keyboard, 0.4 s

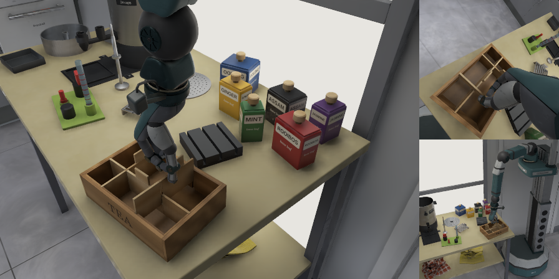R -63 393 412, 37 87 -32, -69 49 54, 0, tips 25 42 123, 19 53 107, 6 44 68. Camera 473, 0 62 79, 100 1 0

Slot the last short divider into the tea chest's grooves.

> z10 thumb 0 -34 7 index -1 2 0
